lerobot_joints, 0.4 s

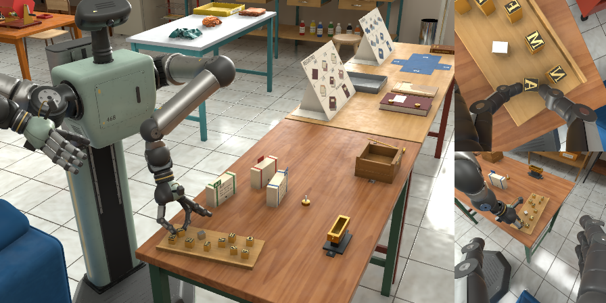R joints 51 142 -46 143 -6 41 -172, 362 -304 1141, 55 61 -57, 78 -63 7, 126, tips 0 -75 145, 23 74 147, 0 74 147, -23 74 147. L joints 105 -4 -114 109 -65 -21 -83, 477 -91 832, 45 -12 -89, -25 -97 0, 19, tips 0 20 144, 23 -101 131, 0 -17 146, -23 -101 131. Torso joints 653. Base. Camera 1440 -865 1714, -62 64 -46, 73 68 -3
{"right_j1.pos": 51.5, "right_j2.pos": 142.0, "right_j3.pos": -45.6, "right_j4.pos": 142.8, "right_j5.pos": -6.1, "right_j6.pos": 41.3, "right_j7.pos": -172.3, "right_grip.pos": 100, "right_thumb_x.pos": 0.0, "right_thumb_y.pos": -75.3, "right_thumb_z.pos": 145.1, "right_index_x.pos": 23.0, "right_index_y.pos": 73.6, "right_index_z.pos": 146.7, "right_middle_x.pos": 0.0, "right_middle_y.pos": 73.6, "right_middle_z.pos": 146.7, "right_ring_x.pos": -23.0, "right_ring_y.pos": 73.6, "right_ring_z.pos": 146.7, "left_j1.pos": 104.6, "left_j2.pos": -3.7, "left_j3.pos": -113.6, "left_j4.pos": 108.7, "left_j5.pos": -65.3, "left_j6.pos": -21.1, "left_j7.pos": -82.9, "left_grip.pos": 15, "left_thumb_x.pos": 0.0, "left_thumb_y.pos": 19.9, "left_thumb_z.pos": 144.4, "left_index_x.pos": 23.0, "left_index_y.pos": -100.7, "left_index_z.pos": 130.9, "left_middle_x.pos": 0.0, "left_middle_y.pos": -16.9, "left_middle_z.pos": 145.7, "left_ring_x.pos": -23.0, "left_ring_y.pos": -100.7, "left_ring_z.pos": 130.9, "t1.pos": 653.3, "forward.pos": 0.0, "left.pos": 0.0, "turn_left.pos": 0.0}

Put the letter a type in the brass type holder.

{"right_j1.pos": 51.5, "right_j2.pos": 142.0, "right_j3.pos": -45.6, "right_j4.pos": 142.8, "right_j5.pos": -6.1, "right_j6.pos": 41.3, "right_j7.pos": -172.3, "right_grip.pos": 100, "right_thumb_x.pos": 0.0, "right_thumb_y.pos": -75.3, "right_thumb_z.pos": 145.1, "right_index_x.pos": 23.0, "right_index_y.pos": 73.6, "right_index_z.pos": 146.8, "right_middle_x.pos": 0.0, "right_middle_y.pos": 73.6, "right_middle_z.pos": 146.8, "right_ring_x.pos": -23.0, "right_ring_y.pos": 73.6, "right_ring_z.pos": 146.8, "left_j1.pos": 105.0, "left_j2.pos": -3.6, "left_j3.pos": -113.3, "left_j4.pos": 108.8, "left_j5.pos": -65.5, "left_j6.pos": -20.7, "left_j7.pos": -82.8, "left_grip.pos": 1, "left_thumb_x.pos": 0.0, "left_thumb_y.pos": 9.8, "left_thumb_z.pos": 141.5, "left_index_x.pos": 23.0, "left_index_y.pos": -94.4, "left_index_z.pos": 136.2, "left_middle_x.pos": 0.0, "left_middle_y.pos": -2.9, "left_middle_z.pos": 140.9, "left_ring_x.pos": -23.0, "left_ring_y.pos": -94.4, "left_ring_z.pos": 136.2, "t1.pos": 653.3, "forward.pos": 0.0, "left.pos": 0.0, "turn_left.pos": 0.0}
